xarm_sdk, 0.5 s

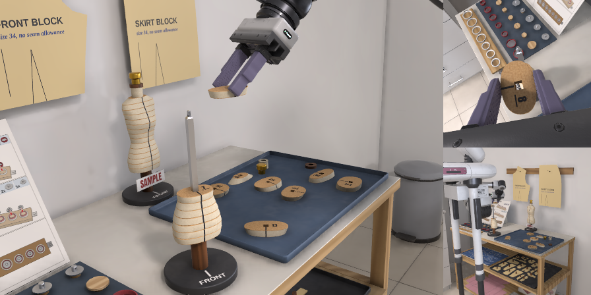R 576 353 1088, 14 69 -71, 98 -20 0, 42. Base. Camera 25 830 1213, 74 -61 -30, -65 -76 -5
arm.set_servo_cartesian([575.9, 352.5, 1088.4, -179.8, -45.0, 78.3])
arm.set_gripper_position(324)
base.move(0.0, 0.0, 0.0)

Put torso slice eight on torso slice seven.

arm.set_servo_cartesian([584.3, 377.8, 1088.1, -179.8, -45.0, 78.3])
arm.set_gripper_position(301)
base.move(-0.2, 0.0, 0.0)
